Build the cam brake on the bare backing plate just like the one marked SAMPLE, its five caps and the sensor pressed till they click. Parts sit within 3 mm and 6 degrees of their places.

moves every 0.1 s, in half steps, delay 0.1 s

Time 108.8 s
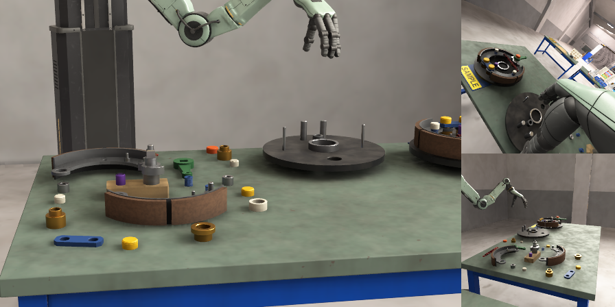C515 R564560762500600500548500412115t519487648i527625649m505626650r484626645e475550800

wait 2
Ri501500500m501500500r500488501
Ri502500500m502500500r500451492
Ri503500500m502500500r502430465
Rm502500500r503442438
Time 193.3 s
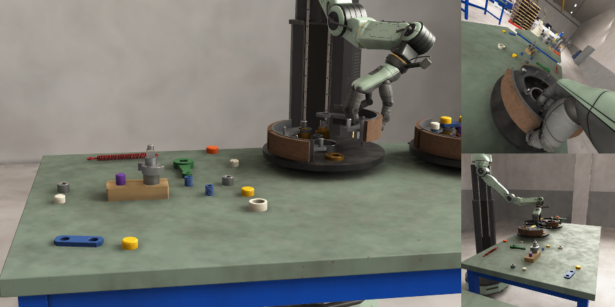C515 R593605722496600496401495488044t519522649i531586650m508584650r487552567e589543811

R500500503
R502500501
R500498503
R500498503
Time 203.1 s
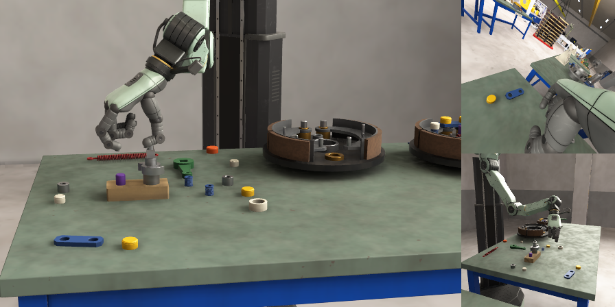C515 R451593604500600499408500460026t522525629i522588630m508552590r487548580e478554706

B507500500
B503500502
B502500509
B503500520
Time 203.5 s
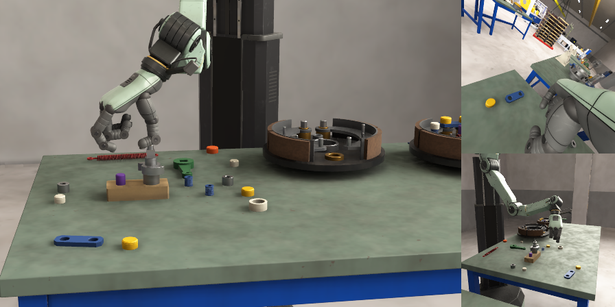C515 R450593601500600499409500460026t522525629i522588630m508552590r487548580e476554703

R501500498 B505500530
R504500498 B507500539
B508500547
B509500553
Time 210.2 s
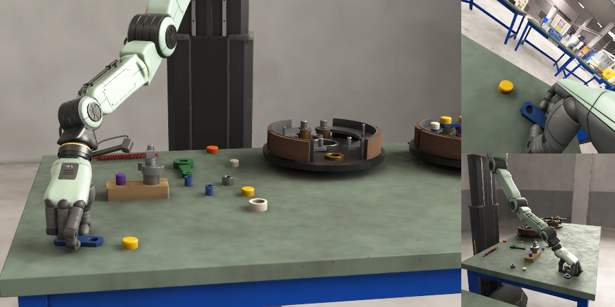C515 R429632572500600496494496400021t522528628i523584630m508552590r487548580e455543678

Rt500502500i500495500
R502502501i501495500
R502504501t500499501i500499500
Rt500502500i500497499m500500499r500501499
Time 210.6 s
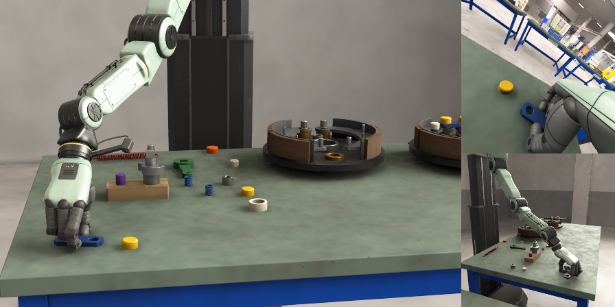C515 R429632572500600496494496400017t522530628i523580631m508552590r487548580e455543679

Rt501506498i501494497m500500496r500500496
Rt501509497i502491496
Rm500500496r500500496
Rt501509497i502489496m500500496r500500497
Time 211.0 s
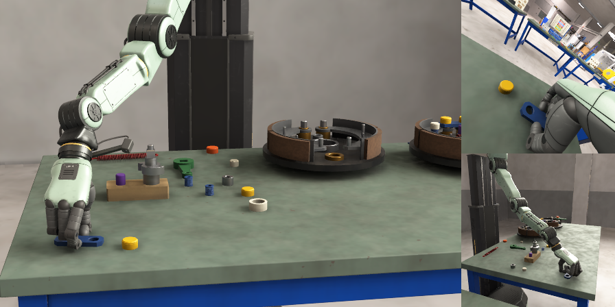C515 R429632572500600496494496400016t523531628i523580630m508552586r487548576e455543679

Rr500500497
Rm501500496r500501497
Rm501500496r500501497
R504492501
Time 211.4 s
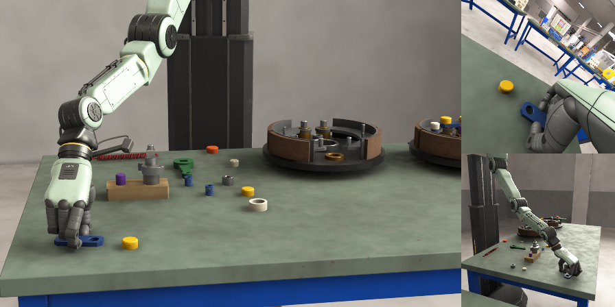C515 R429632572500600496494496400015t523532628i524580630m508552581r487549572e455543679

R513476503m500500496r500501497
R528466509
R547470521
R559478528500498500500m500502499r500501498
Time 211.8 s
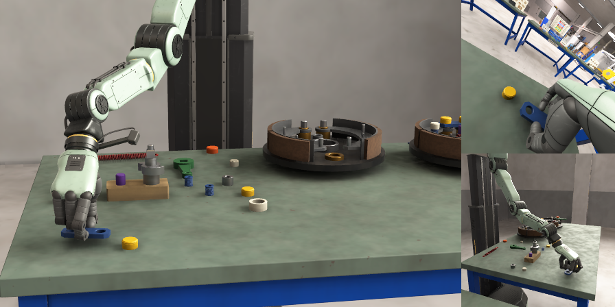C515 R434627574500600496494496400015t523532629i524580630m508552577r487550569e458549684

R569482528
R586484533500496500500
R602486540
R613484546501496498500
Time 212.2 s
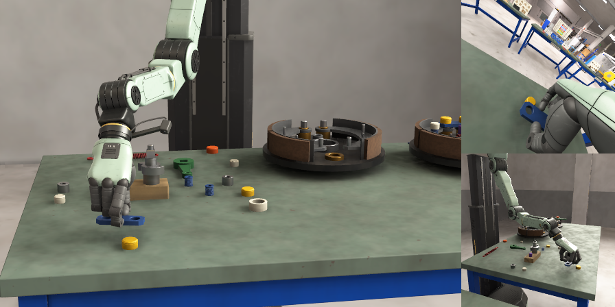C515 R451623581500600496496496400016t523532629i524579630m508554576r487551567e467559695

R619482548501496498500
R619482548501496498500
R616484549501496498500
R612484545501496498500
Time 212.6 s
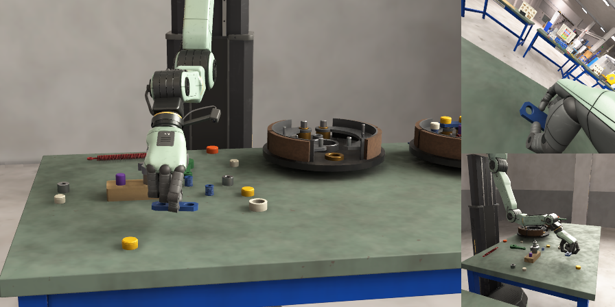C515 R477619591500600496499496400016t523532629i524579630m508554576r487551567e478567708

R600486541503496500500
R575488530503496500500
R550494520
R524496508
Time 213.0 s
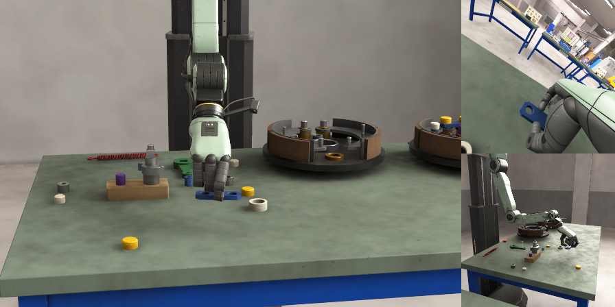C515 R496617599500600496501496400016t523532629i524579630m508554576r487551567e484571716

R507498500
hold
hold
hold
hold
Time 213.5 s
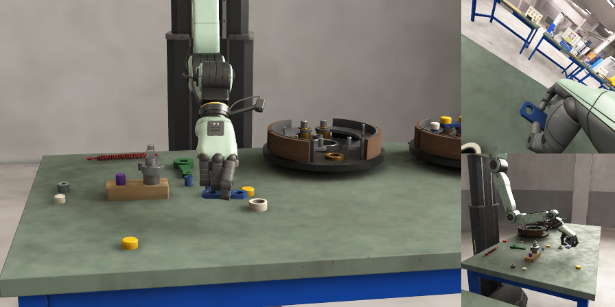C515 R498617599500600497501497400016t523532629i524579630m508554576r487551567e485571716

R497498500
hold
R499498502
hold
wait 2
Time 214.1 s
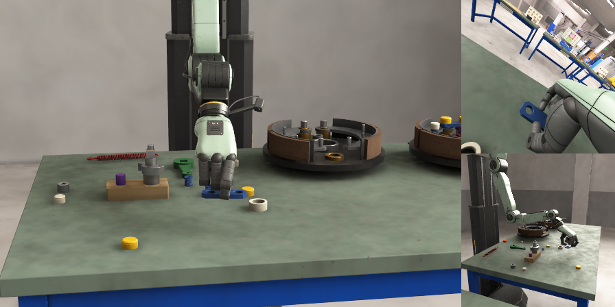C515 R498617600500600497501497400016t523532629i524579630m508554576r487551567e485571716

B494500500
B483500500
B471500499
R500492507497500500500 B461500499
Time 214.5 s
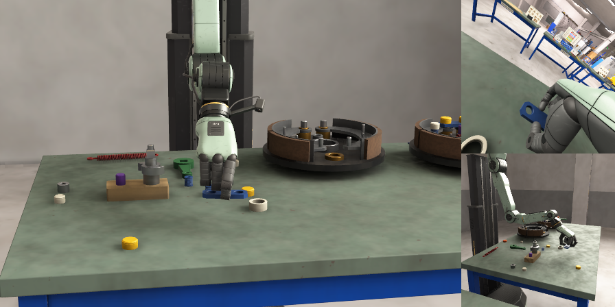C515 R499617604500600498502498400016t523532629i524579630m508554576r487551567e485571720

B453500499
B448500499
B446500499
B446500500
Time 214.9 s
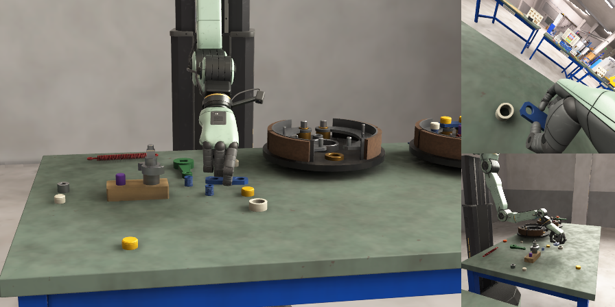C515 R499617626500600496501496400016t523532629i524579630m508554576r487551567e486571740

B450500500
B456500500
B464500500
B474500500
